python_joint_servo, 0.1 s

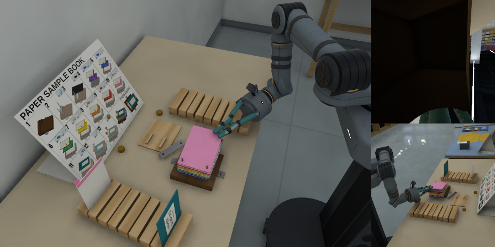R joints -15 84 83 117 44 86 -80, 498 28 94, 68 72 -16, -66 49 -57, 10. Torso joints 844. Base. Camera 514 709 832, 9 -69 -72, -99 -13 0
arm.servo_j([-0.265, 1.473, 1.449, 2.048, 0.762, 1.503, -1.392])
arm.gripper.move(0.010)
torso.move(0.844)
base.move(0.000, 0.000, 0.000)

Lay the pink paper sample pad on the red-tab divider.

arm.servo_j([-0.266, 1.475, 1.443, 2.053, 0.765, 1.497, -1.389])
arm.gripper.move(0.000)
